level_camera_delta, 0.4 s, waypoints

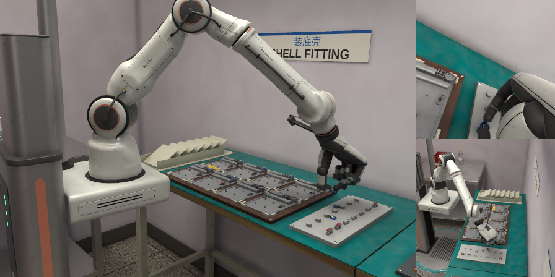R 384 410 1057, -8 99 -5, 90 10 42, 3, tips 25 49 155, 25 83 157, 9 64 89, -15 60 79, -31 59 72. Base. Camera 456, 0 23 97, 100 -2 0

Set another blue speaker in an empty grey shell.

R430499543482551508497t501509496i502491496m500500500r500501500l501500500 B500500500
